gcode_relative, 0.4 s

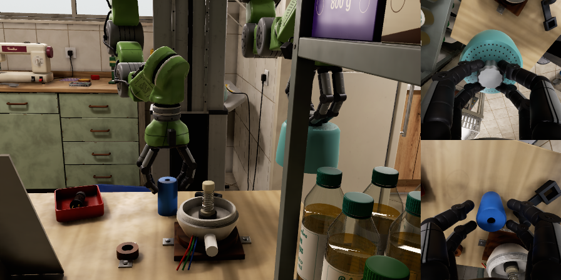R 471 -80 71, 0 0 -100, -23 97 0, 47, tips 18 -32 146, 18 32 147, -18 32 147, -18 -32 146. L 581 198 252, 0 0 -100, -90 -44 0, 18, tips 19 16 146, 18 -18 146, -18 -15 146, -18 13 145. Base. Camera 1284 -79 409, -95 11 -28, 11 99 2

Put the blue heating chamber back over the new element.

T1 G91 G1 X0.0 Y0.0 Z0.0 A0.0 B0.0 C0.0 S31.0
T1 M100 (thumb) 0.0 9.7 0.0
T1 M100 (index) 0.0 -10.5 0.0
T1 M100 (middle) 0.0 -10.6 -0.1
T1 M100 (ring) 0.0 8.4 0.2
T2 G91 G1 X0.0 Y0.0 Z0.0 A0.0 B0.0 C0.0 S3.1
T2 M100 (index) 0.0 0.0 1.0
T2 M100 (middle) 0.0 1.0 -0.5
